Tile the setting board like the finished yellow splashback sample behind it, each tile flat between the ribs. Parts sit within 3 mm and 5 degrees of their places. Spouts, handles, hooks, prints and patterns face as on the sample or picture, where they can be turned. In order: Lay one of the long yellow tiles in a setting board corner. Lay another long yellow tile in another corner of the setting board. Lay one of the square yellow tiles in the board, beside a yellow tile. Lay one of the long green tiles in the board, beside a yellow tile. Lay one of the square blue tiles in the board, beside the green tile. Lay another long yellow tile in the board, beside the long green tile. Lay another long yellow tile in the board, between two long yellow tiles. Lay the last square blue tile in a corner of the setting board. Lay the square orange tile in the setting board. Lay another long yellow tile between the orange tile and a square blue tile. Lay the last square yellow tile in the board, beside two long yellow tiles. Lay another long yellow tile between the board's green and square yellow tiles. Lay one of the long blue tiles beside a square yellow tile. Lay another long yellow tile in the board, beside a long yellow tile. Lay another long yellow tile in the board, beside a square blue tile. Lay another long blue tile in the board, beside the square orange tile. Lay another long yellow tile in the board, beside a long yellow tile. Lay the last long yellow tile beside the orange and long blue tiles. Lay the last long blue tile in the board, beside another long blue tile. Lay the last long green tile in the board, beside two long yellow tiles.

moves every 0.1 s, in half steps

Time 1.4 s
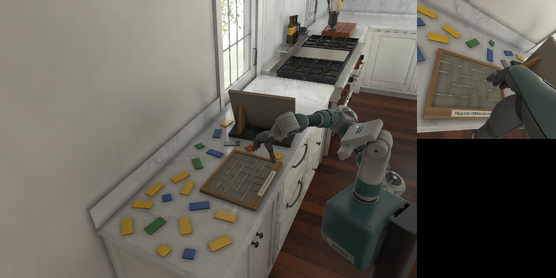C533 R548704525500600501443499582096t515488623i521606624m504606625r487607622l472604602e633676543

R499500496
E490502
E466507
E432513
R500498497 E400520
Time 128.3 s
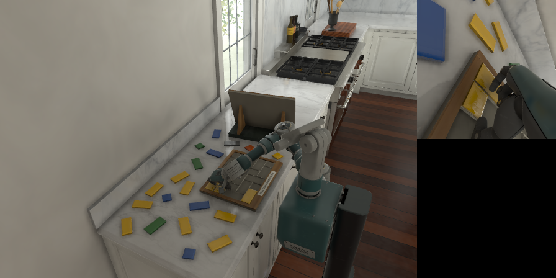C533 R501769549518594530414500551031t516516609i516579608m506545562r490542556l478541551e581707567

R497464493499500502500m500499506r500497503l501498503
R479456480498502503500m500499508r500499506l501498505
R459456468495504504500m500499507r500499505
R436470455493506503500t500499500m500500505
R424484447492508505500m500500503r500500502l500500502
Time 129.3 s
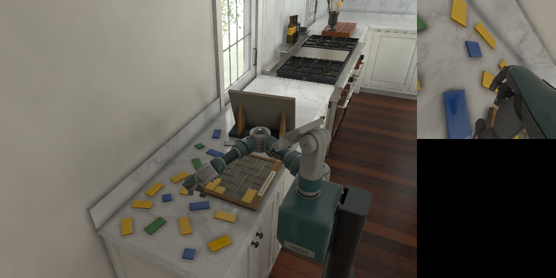C533 R468759527512598516420500560034t516513610i515581611m506543574r490540566l478539559e550705557

R420500442490506508500
R420500442490508508500
R420498442490508508500
R420498442493508508500
R420498442493508508500
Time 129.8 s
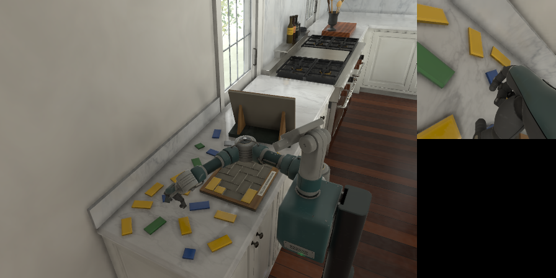C533 R446759512507599508425500566034t516513610i515581611m506543574r490540566l478539559e531707543

R420500442492508509500
R422502443492508509500
R428506449492506509500
R440514457493506508500
R461524472
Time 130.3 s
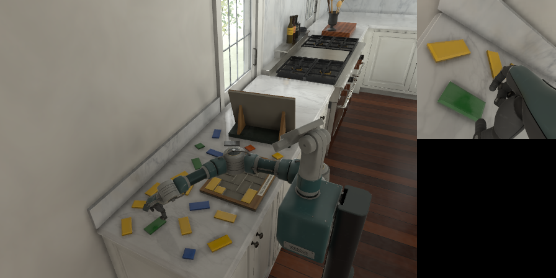C533 R427762499501600500429501570034t516513610i515581611m506543574r490540566l478539559e518709525

R482530484498502503500
R496520495
R501506498
hold
hold
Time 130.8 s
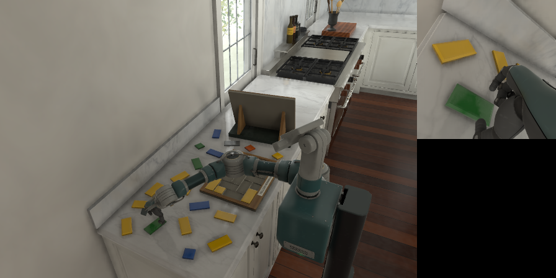C533 R425765498500600500429500570034t516513610i515581611m506543574r490540566l478539559e516711522

R498524499502498501500
R496548500502496501500
R495552497500494500500
R497538498
R498524499500498500500
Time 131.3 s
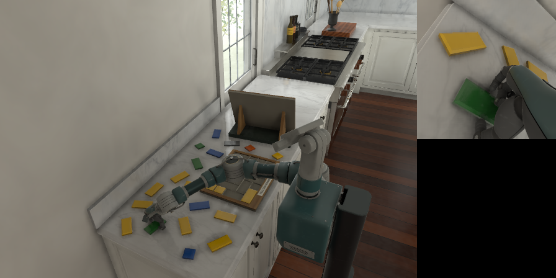C533 R424775498500600500427500568034t516513610i515581611m506543574r490540566l478539559e516716520

R500514500
R501506498
hold
hold
Rt500505497i501495498
hold
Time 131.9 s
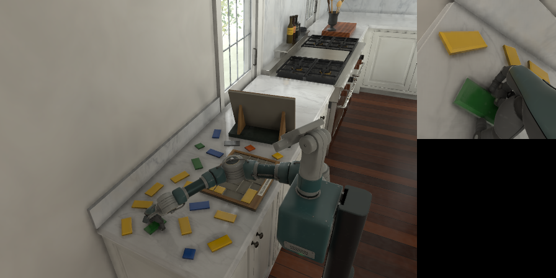C533 R424776498500600500427500568030t516516608i516578609m506543574r490540566l478539559e516716520

Rt500503498
Rt500498501i501496500
Rt501504499i501496499
Rt501510497i501492497m500500498r500501498l501501498
Rt501516495i501488495m500500497r500500497
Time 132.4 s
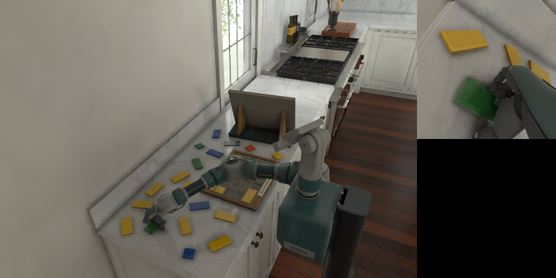C533 R424777498500600500427500568025t516519607i516575607m506543573r490540565l479540558e516717520

Rt501515496i502487495m500500497r500500497l501500497
R503490499i502486495m500500497r500500497l500500498
R503474499m500500497r500500497l500500498
R504450500t500514496m500500497r500500497l500500498
R510430506502504501500m500500497r500500497l500501498
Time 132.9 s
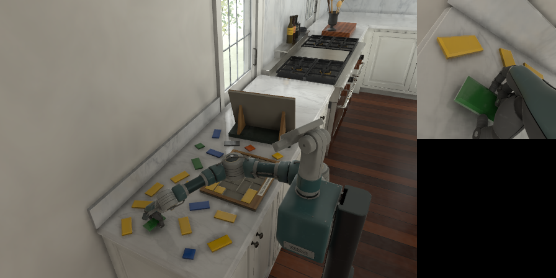C533 R425770498500600500427500568025t517519607i516575607m506543568r490540560l479540555e517714521

R528430519503512499500e509474524
R549440539502522497500m500500497r500501497l500501498
R566462556503532495500
R574482563503536495500
R577496565504536493500m500501498r499501499l500501498
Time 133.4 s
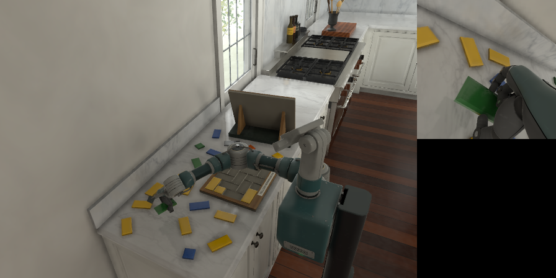C533 R439759511503600502446499584025t517519607i516575607m506543564r490541557l478541552e522708532

R577500565504536493500
R577500565502536492500
R577500565502536492500m500501500r500502499
R576500564502538492500e534474537
R576500564502538492500e536448538
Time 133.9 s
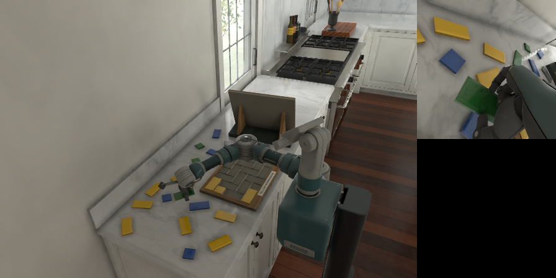C533 R460759529509600503476500597026t517519607i516575607m506545563r490543556l478542551e533706544

R576498564502536492500
R577500565501536491500
R576498564501538491500
R576498564501538491500
R576498564498536492500
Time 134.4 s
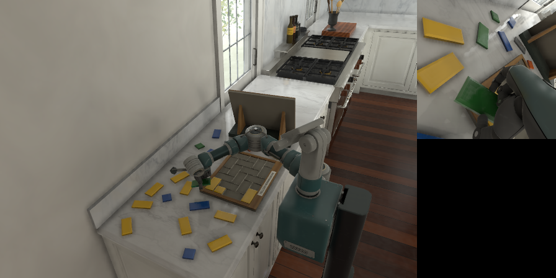C533 R480759547516599499510500599026t517519607i516575607m506545563r490543556l478542551e545701554

R576498567498536492500
R576500567500536493500
R576500564499536495500
R570502561497534493500
R565508555497530493500
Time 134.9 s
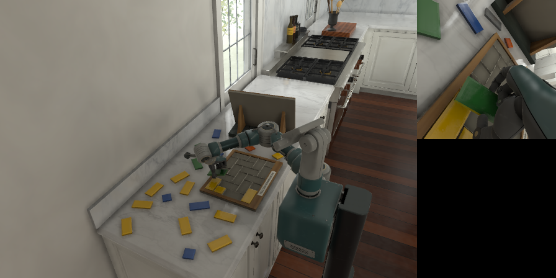C533 R500760565520598490542501591026t517519607i516575607m506545563r490543556l478542551e559702562

R550516542499524495500
R530526523499514497500
R514524508501506498500
R503512502
hold
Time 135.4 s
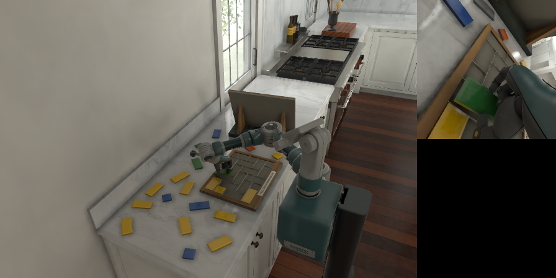C533 R506765570521597488550500587026t517519607i516575607m506545563r490543556l478542551e564704564

hold
hold
R505510496e500496500
R508520498502502501500e497490501
R508522498e500492500
R503516499e496492500
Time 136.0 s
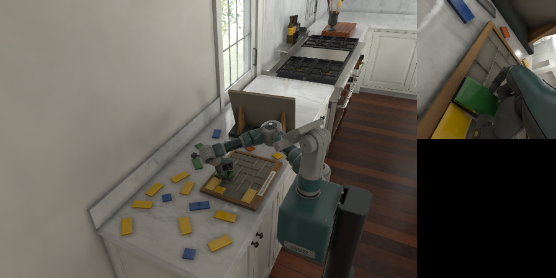C533 R507768570521597489551499586026t517519607i516575607m506545563r490543556l478542551e564702564

R498510499500500500500e492492498
R497508498e489496498
R497502498e490500497
Re497496498
hold
